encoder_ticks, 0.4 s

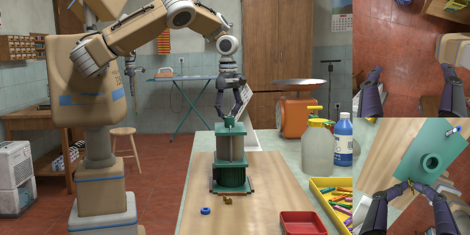R joints 121 15 -129 80 -66 34 -46, 462 -228 237, -1 0 -100, -95 -30 1, 10, tips 0 -14 145, 0 13 146. L joints -40 138 -81 79 49 42 -134, 166 714 232, 0 0 -100, 0 -100 0, 126, tips 0 75 146, 0 -74 147. Torso joints 539. Base. Camera 117 -1365 470, 14 97 -19, 99 -15 -5
3429,2224,585,2958,1296,2435,1523,10,0,-14,145,0,13,146,1593,3616,1131,2944,2606,2525,524,126,0,75,146,0,-74,147,539,0,0,2048

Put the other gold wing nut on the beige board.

3434,2224,584,2960,1295,2438,1516,0,0,-2,140,0,-6,137,1593,3616,1130,2944,2606,2525,524,126,0,75,146,0,-74,147,539,0,0,2048
